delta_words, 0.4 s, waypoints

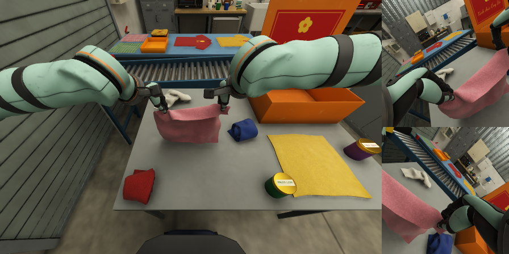R 98 271 313, 0 100 5, 0 -5 100, 0, tips 11 30 104, 18 42 105, 4 44 107. L -82 267 298, 31 95 5, 0 5 -100, 0, tips 13 -31 105, 18 -41 105, 4 -42 106. Base. Head 0 36. Camera 474, 0 77 64, 100 0 0

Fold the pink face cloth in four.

R left 8 up 40 near 15 tipaway 0 close 1t508540475i498476484m501482489 L left 13 up 44 near 4 tipleft 2t506458473i496527483m500514492 B500500500
